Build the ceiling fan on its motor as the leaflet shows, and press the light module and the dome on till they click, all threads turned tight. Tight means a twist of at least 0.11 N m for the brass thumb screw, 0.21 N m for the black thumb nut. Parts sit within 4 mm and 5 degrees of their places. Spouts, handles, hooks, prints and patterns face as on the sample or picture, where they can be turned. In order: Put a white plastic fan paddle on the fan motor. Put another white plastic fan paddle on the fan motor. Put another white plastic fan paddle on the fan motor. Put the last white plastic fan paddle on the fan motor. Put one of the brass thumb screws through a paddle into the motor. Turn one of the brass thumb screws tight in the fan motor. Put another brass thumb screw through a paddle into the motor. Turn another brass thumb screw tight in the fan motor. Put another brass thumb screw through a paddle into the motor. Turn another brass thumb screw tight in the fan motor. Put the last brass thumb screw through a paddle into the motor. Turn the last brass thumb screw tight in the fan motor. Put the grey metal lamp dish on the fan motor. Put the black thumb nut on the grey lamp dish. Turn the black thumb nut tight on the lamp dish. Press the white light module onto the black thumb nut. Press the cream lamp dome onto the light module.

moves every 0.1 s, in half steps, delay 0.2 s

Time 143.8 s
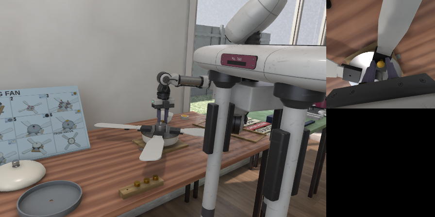C515 R503599556500600501587500549028e591550571

R500500500500402500500
R500500500500410500500
R500500500500442500500
hold
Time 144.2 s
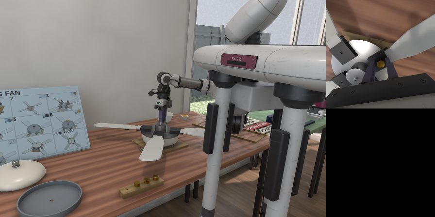C515 R503599555499600500533500594028e590557573

hold
hold
R500500500500502500484
R500500500500510500500
R500500500500552500500
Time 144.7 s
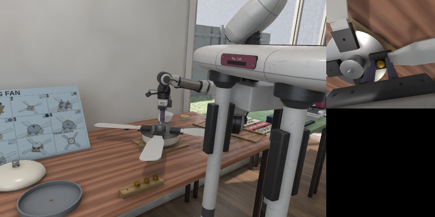C515 R503599555499600500508500600028e589559574

R500500500500596500500
R500500500500618500500
R500500500500616500500
R500500500500474500500
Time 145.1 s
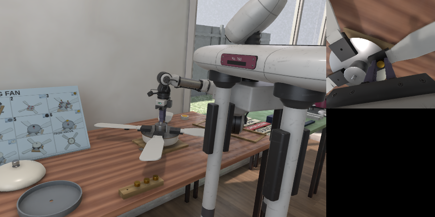C515 R503599556499600501543500590021e590556573

hold
hold
hold
hold
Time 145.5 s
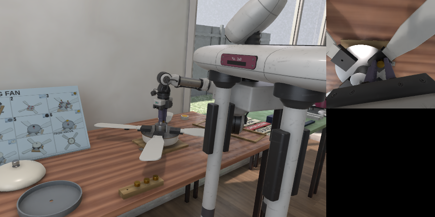C515 R503599556499600501555500583020e590555573

R500500500500534500500
R500500500500564500500
R500500500500568500500
R500500500500554500500
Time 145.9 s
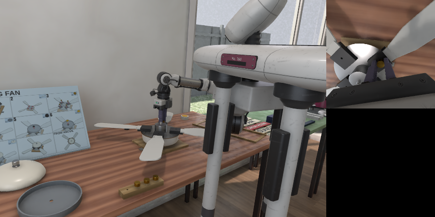C515 R503599556499600501560500580020e590555573

R500500500500530500500
hold
hold
R500500498500514500500
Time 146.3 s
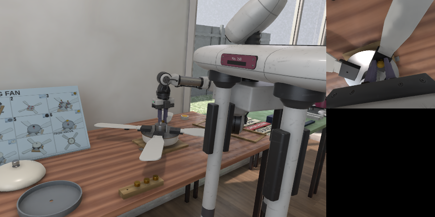C515 R503599556499600501585500552020e591551572

R500500498500524500500
R500500500500518500500
R498500500
hold
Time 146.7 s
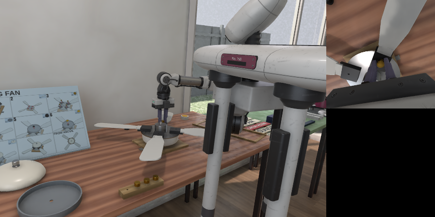C515 R503599556500600501590500544020e591550572

hold
R498500500500514500500
R498500500500524500500
R500500500500518500500
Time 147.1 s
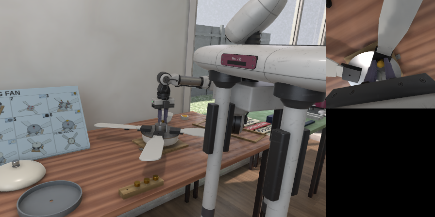C515 R503599556500600501591500542020e591550571

hold
hold
R498500498500514500500
R498500498500524500500
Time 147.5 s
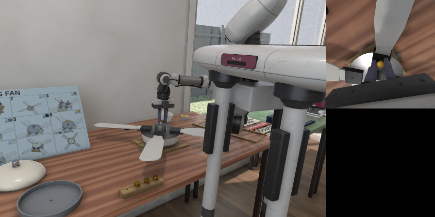C515 R503599556500600501595500532020e591549571

R498500498500520500500
hold
hold
R498500500500512502500
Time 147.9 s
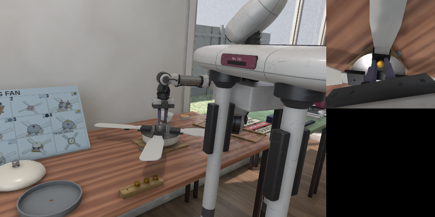C515 R503599556500600501598499522020e591548571

R498500500500524502500
hold
R498500498498508500500
hold
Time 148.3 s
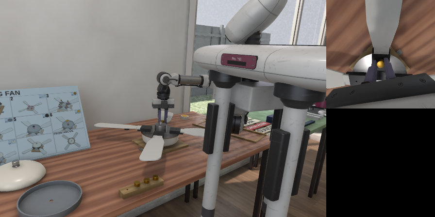C515 R503599556500600502599500513020e591547571

hold
R498500498500514500500
R498500498500524500500
R498500498500518500500
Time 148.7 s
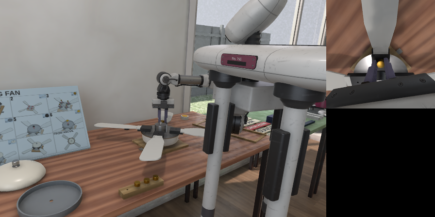C515 R503599556500600501599500510020e591547571

hold
hold
R498500500500514502500
R498500500500524502500
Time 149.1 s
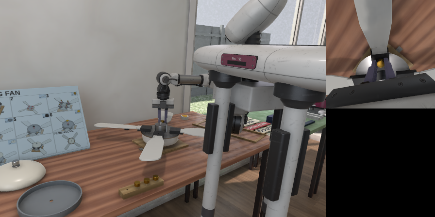C515 R503599556501600501600499500020e591546570

R498500500500520500500
hold
hold
R498500500500514500500
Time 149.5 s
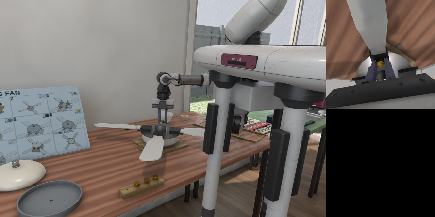C515 R503599556501600501599500489020e591544570

R498500500500524500500
R498500500500518502500
hold
hold
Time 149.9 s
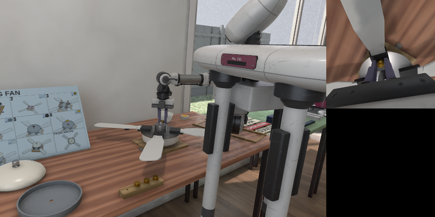C515 R503599556501600501598499479020e591543569

R498500500500502500510
R498500500500502500508
hold
hold
hold
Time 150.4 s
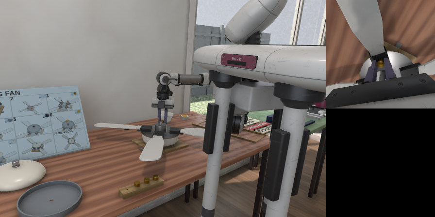C515 R503599556501600501597500478026e591543569

hold
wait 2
R500500500500452500500
R500500500500406500500
R500500500500386500500
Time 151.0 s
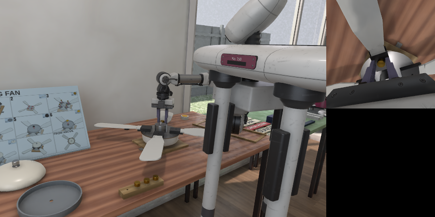C515 R503599556501600501597500477028e591543569

R500500500500384500500
R500500500500382500500
R500502500500382500500
R500500500500384500500
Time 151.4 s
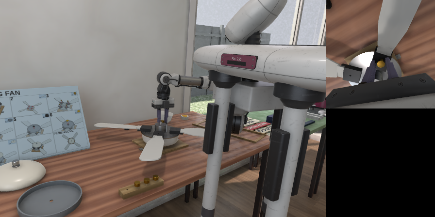C515 R503599556499600501586500550028e591551572

R500500500500392500500
R500500500500432500500
R500500500500474500500
hold
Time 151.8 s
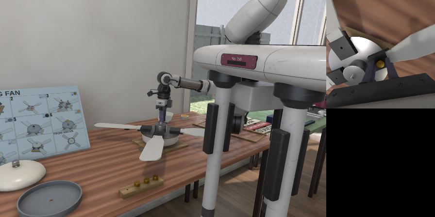C515 R503599556499600500521500598028e590559573

hold
R500500500500502500484
R500500500500510500500
R500500500500552500500
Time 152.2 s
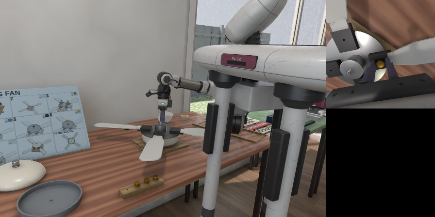C515 R503599556498600500509500600028e589560574

R500500500500596500500
R500500500500618500500
R500500500500618500500
R500500500500454500500
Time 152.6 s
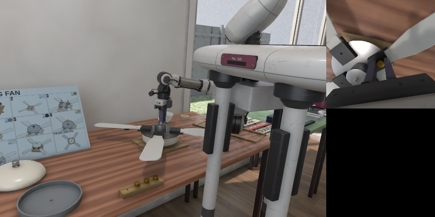C515 R503599556499600501553500585021e590557573

hold
hold
R500500500500484500490
hold
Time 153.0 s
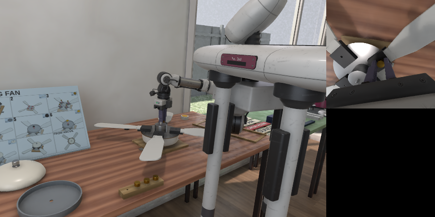C515 R503599556499600501546500589020e590556573

R500500500500520500500
R500500500500550500500
R500500500500566500500
R500500500500562500500
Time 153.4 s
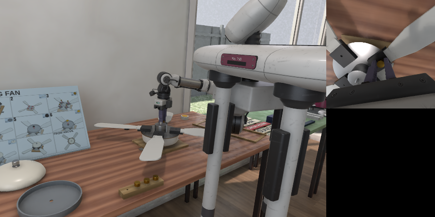C515 R503599556499600501554500584020e590557573

R500500500500542500500
R500500500500520500500
hold
hold
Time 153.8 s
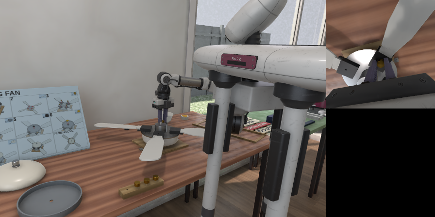C515 R503599556499600501581500559020e590553572

R500500500500512500500
R500500500500522500500
R500500500500518500500
R500500500500508500500
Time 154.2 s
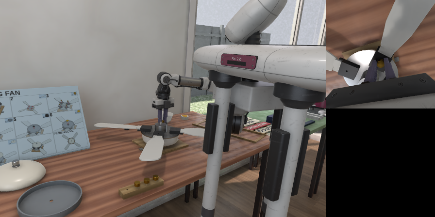C515 R503599556499600501584500554020e591553572

hold
hold
R500500500500514500500
R500500500500524500500
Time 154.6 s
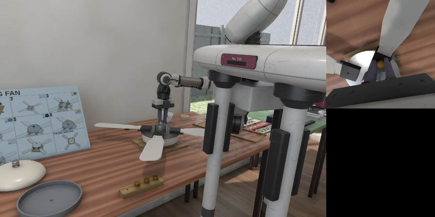C515 R503599556499600501587500549020e591552572

R500500500500518500500
R500500500500508500500
hold
hold
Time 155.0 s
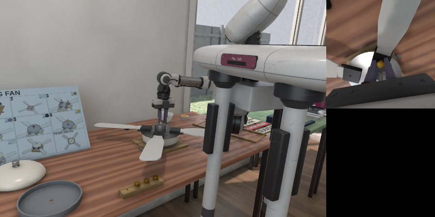C515 R503599556499600501592500540020e591551572

R500500500500514500500
R500500500500524500500
R500500500500520500500
hold
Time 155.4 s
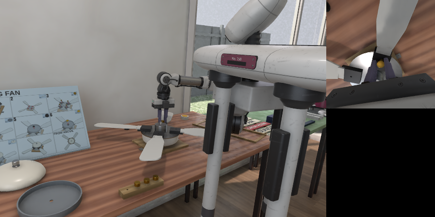C515 R503599556500600501594500534020e591550572

hold
R500500500500514500500
R500500500500524500500
R500500500500518500500
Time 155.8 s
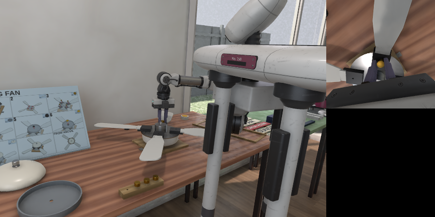C515 R503599556500600501596500528020e591550571

hold
hold
R498500500500514500500
R498500500500524500500
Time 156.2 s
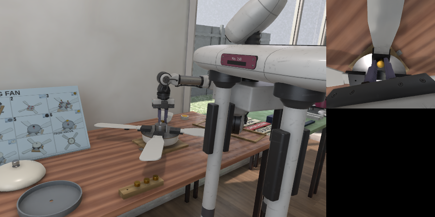C515 R503599556500600501598500519020e591549571

R500500498500518500500
R500500498500508500500
hold
hold
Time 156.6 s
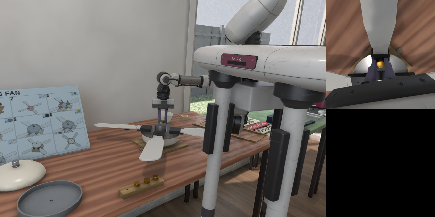C515 R503599556500600502600500508020e591548571

R500500498500514500500
R500500498500524500500
R498500498500518500500
R498500500500508500500
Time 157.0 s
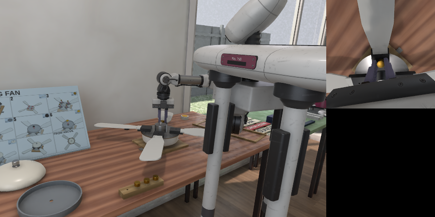C515 R503599556500600502600500502020e591547571

hold
hold
R498500500500512500500
R498500500500522500500
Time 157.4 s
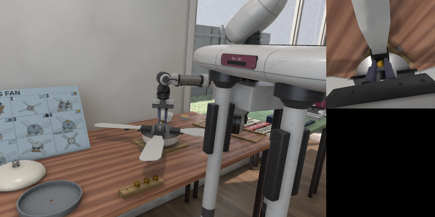C515 R503599556501600502600499496020e591546570

R498500500500518502500
hold
hold
R498500500500502500510
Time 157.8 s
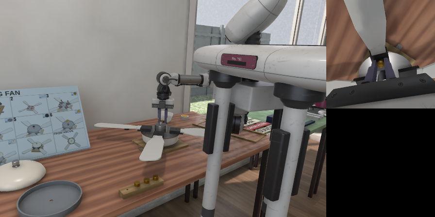C515 R503599556501600502599500486020e591545570

R498500500500502500508
hold
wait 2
R500500500
hold
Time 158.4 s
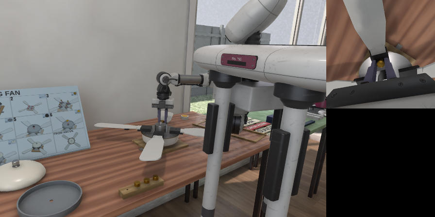C515 R503599556501600502599500485028e591545570

hold
R500500500500454500500
R500500500500408500500
R500500500500390500500
R500500500500390500500
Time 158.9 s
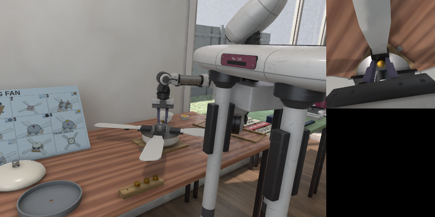C515 R503599556500600502600500507028e591546570

R500500500500390500500
R498500500500388500500
R498500500500388500500
R500502500500396500500
